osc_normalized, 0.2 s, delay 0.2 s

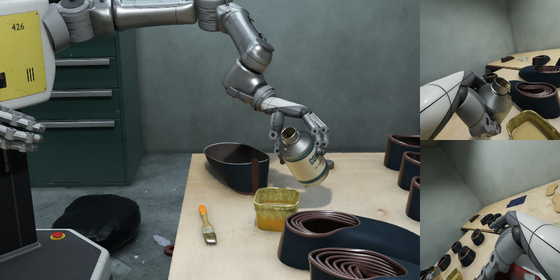R 626 -197 298, 37 86 -35, 92 -38 3, 104, tips 9 -10 133, 25 112 135, 7 113 135, -11 113 131. L 809 340 143, 45 -21 -87, -84 -44 -33, 71, tips 12 -9 134, 25 -95 135, 7 -96 135, -11 -95 131. Camera 1698 -729 644, -70 63 -32, 68 74 -3

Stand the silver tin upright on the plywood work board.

[0.000, 0.003, 0.001, 0.000, 0.000, 0.000, -1.00, 0.000, 0.000, 0.000, 0.000, 0.000, 0.000, 0.000, 0.000, 0.000, 0.000, 0.000, 0.000, -0.035, 0.064, 0.000, -0.222, 0.008, -0.021, -0.08, 0.000, 0.000, 0.000, 0.000, 0.000, 0.000, 0.000, 0.000, 0.000, 0.000, 0.000, 0.000]
